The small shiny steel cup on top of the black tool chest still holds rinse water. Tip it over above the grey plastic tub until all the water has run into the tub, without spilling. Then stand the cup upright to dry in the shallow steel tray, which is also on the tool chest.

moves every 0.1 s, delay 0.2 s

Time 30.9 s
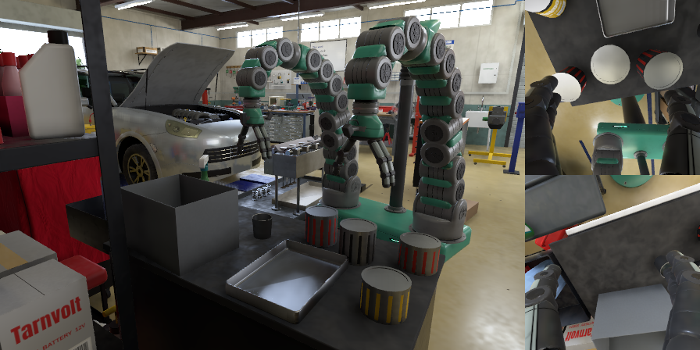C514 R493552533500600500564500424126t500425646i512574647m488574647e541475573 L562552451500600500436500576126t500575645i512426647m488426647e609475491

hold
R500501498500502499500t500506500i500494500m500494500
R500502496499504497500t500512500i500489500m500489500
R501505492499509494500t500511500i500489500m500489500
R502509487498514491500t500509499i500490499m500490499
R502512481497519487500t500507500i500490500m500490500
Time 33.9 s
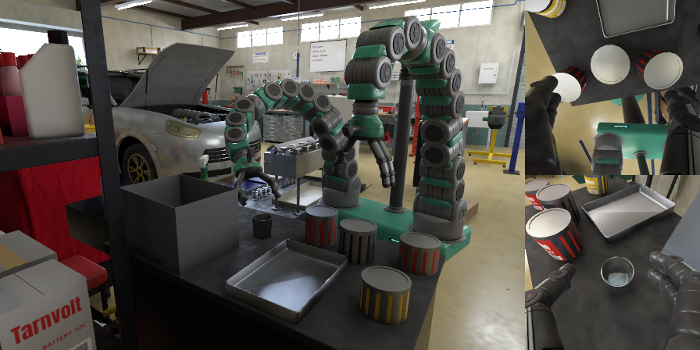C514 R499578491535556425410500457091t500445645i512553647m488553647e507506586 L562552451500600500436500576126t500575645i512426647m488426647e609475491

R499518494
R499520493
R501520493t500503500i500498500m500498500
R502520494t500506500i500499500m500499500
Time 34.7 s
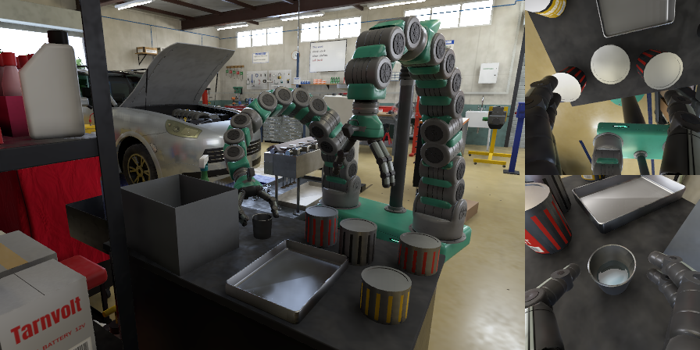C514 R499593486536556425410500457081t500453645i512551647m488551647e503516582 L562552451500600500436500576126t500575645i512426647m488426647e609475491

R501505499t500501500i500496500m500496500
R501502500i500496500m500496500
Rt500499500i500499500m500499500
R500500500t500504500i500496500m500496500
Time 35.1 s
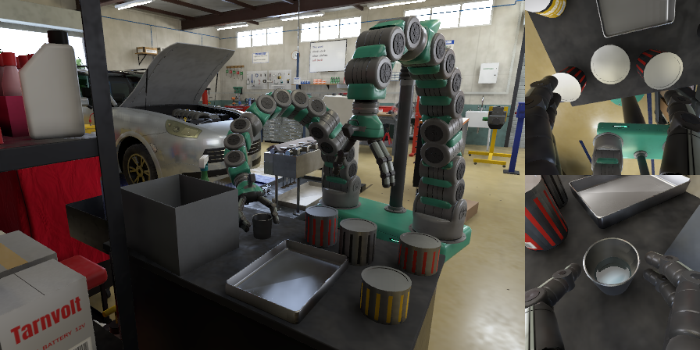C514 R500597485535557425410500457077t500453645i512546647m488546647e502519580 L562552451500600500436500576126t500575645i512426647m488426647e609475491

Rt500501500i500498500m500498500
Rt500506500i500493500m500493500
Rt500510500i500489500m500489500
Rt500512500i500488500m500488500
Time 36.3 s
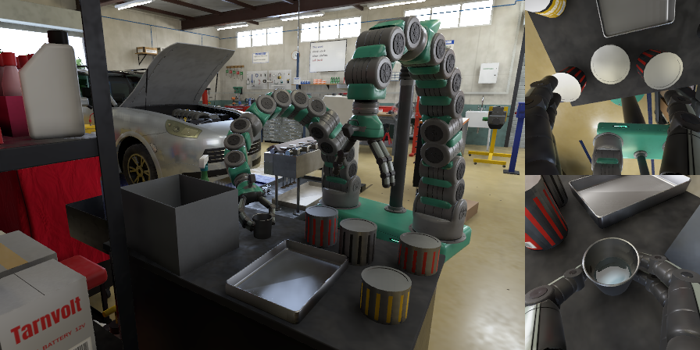C514 R500597485535557425410500457049t500466645i512533647m488532646e501519580 L562552451500600500436500576126t500575645i512426647m488426647e609475491

hold
R500494500
R500486500
R499474500
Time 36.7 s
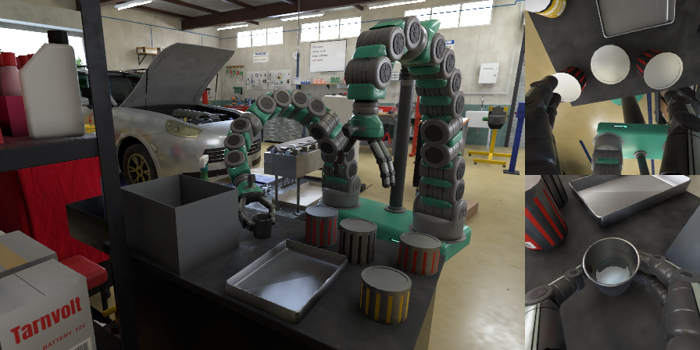C514 R500597485535557425410500457049t500466645i512533647m488532646e501519580 L562552451500600500436500576126t500575645i512426647m488426647e609475491

R498463500
R494454499500501500500
R491448498
R488446498499502500500
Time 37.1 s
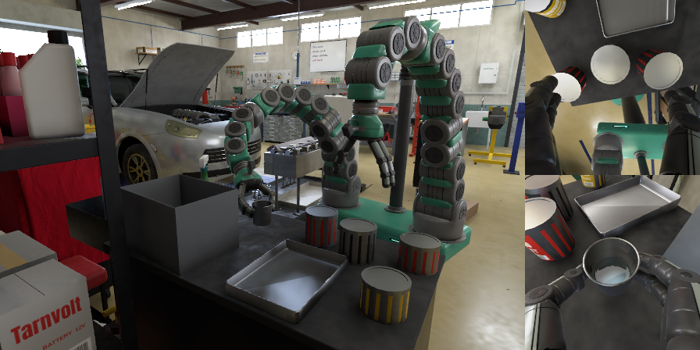C514 R499584485535557426410500457049t500466645i512533647m488532646e505512581 L562552451500600500436500576126t500575645i512426647m488426647e609475491

R484448498499504500500
R477450498500507500500
R471454497500509500500
R465460496499510500500
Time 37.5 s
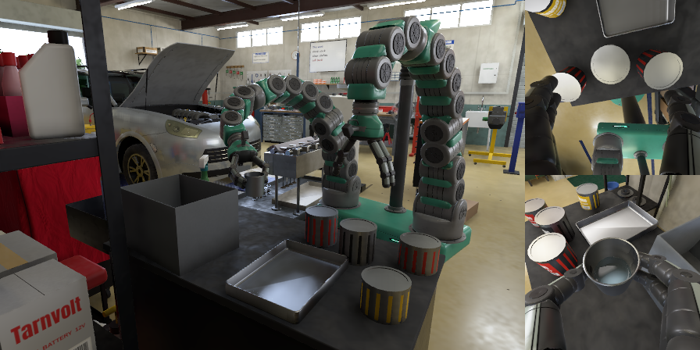C514 R493561485531557424408500462049t500466645i512533647m488532646e510500582 L562552451500600500436500576126t500575645i512426647m488426647e609475491

R459469495499511500500
R452479494499512501500
R449490494501512503500
R449500493503512506500
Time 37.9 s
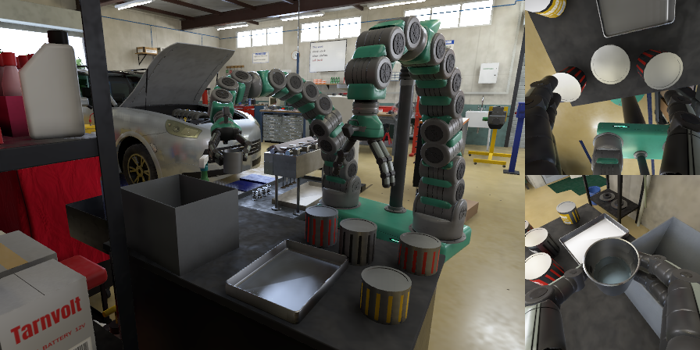C514 R477545483520557420403500476049t500466645i512533647m488532646e510494580 L562552451500600500436500576126t500575645i512426647m488426647e609475491

R451508493505512509500
R452515494507511511500
R456522494508509511500
R461523495506507509500
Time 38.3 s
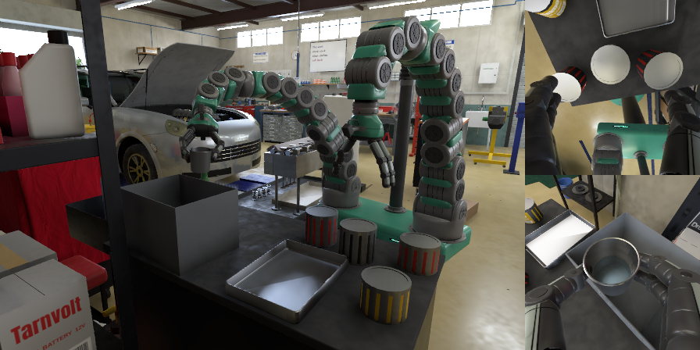C514 R455546481502563422401492491049t500466645i512533647m488532646e505497574 L562552451500600500436500576126t500575645i512426647m488426647e609475491

R469523496504504506500
R479519497502503503500
R487511499
R494505500
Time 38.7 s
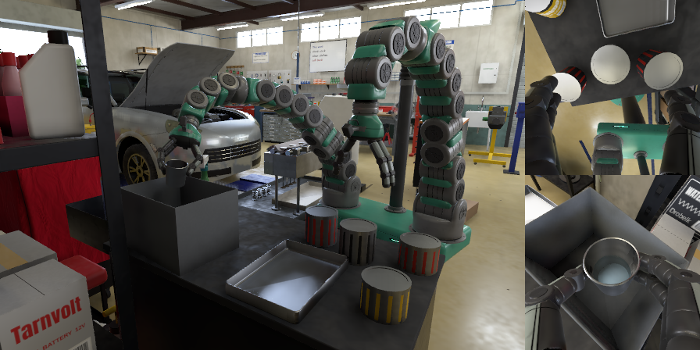C514 R440555478490569428402482497049t500466645i512533647m488532646e500503566 L562552451500600500436500576126t500575645i512426647m488426647e609475491

R497502500500500501500
hold
hold
R499499500502499503500
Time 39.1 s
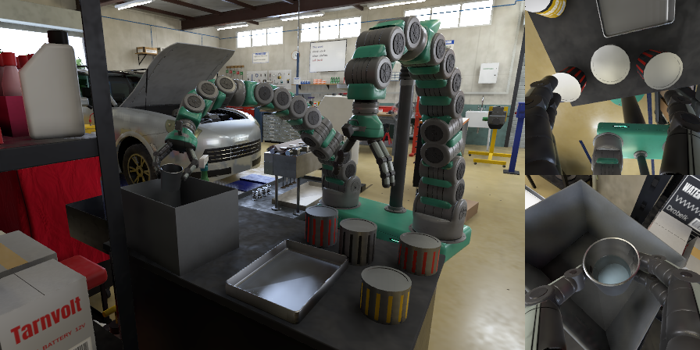C514 R438557478488569429402481498049t500466645i512533647m488532646e498505564 L562552451500600500436500576126t500575645i512426647m488426647e609475491

R499497499505497506500
R498494498509495510500
R498493498511494513500
R498494497511493514500
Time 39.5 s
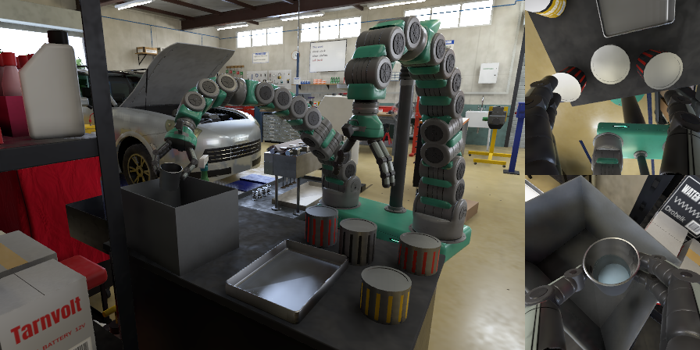C514 R437556478486572432403475494049t500466645i512533647m488532646e498505563 L562552451500600500436500576126t500575645i512426647m488426647e609475491

R498493497511493515500
R499493496510493515500
R500492496510493515500
R500493496510493516500
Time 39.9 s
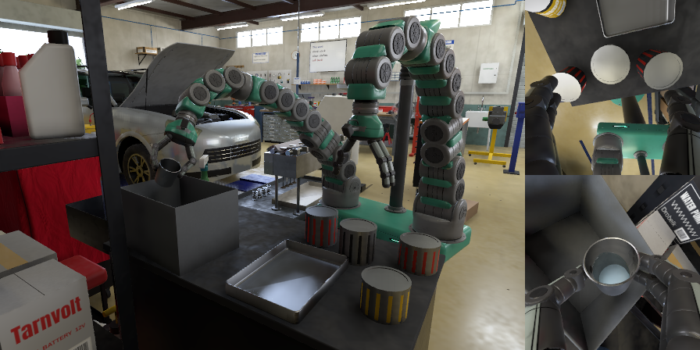C514 R436553477476578442412458479049t500466645i512533647m488532646e502503557 L562552451500600500436500576126t500575645i512426647m488426647e609475491

R500493496509493516500
R501493496509493516500
R501493497509493516500
R502493495508493517500
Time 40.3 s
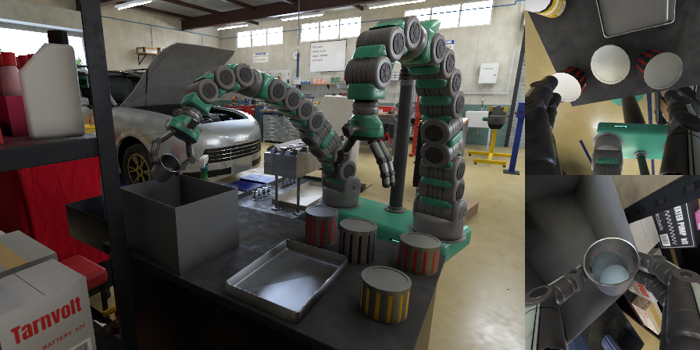C514 R435550476464579450426443463049t500466645i512533647m488532646e508500552 L562552451500600500436500576126t500575645i512426647m488426647e609475491

R502492495507493517500
R503492496507493517500
R503494496507493517500
R504496496506493517500
